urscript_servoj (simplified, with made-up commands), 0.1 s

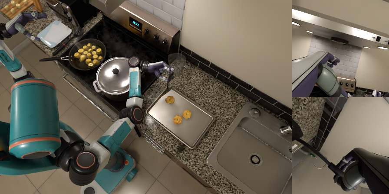R joints 54 -5 -51 52 -56 -110 -3, 609 -153 1195, -26 -97 0, 97 -26 4, 16, tips 15 32 121, 23 62 123, 6 64 122, -8 29 64, -17 31 57. L joints 13 54 62 126 97 -86 54, 321 383 1501, 49 -76 -43, -86 -34 -39, 93, tips 15 10 122, 21 -103 119, 4 -105 123, -13 -106 119, -28 -102 98. Torso joints 594. Camera 183 -440 2108, 26 32 -91, 64 -76 -8
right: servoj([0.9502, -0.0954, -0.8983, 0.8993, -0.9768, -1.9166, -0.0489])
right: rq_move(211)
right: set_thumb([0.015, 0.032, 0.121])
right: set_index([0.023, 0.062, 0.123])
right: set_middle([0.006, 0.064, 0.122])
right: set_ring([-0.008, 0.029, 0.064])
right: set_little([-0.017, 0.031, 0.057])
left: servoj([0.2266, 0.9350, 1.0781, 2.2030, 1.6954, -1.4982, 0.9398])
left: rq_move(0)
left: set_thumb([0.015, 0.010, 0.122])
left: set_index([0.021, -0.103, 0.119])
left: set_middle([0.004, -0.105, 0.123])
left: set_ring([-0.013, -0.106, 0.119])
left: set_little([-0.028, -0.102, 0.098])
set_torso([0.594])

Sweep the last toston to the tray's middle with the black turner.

right: servoj([0.9432, -0.0871, -0.9012, 0.9236, -0.9787, -1.9172, -0.0591])
right: rq_move(253)
right: set_thumb([0.018, 0.056, 0.112])
right: set_index([0.021, 0.046, 0.118])
right: set_middle([0.006, 0.057, 0.120])
right: set_ring([-0.008, 0.029, 0.063])
left: servoj([0.2264, 0.9342, 1.0825, 2.2043, 1.6967, -1.5015, 0.9409])
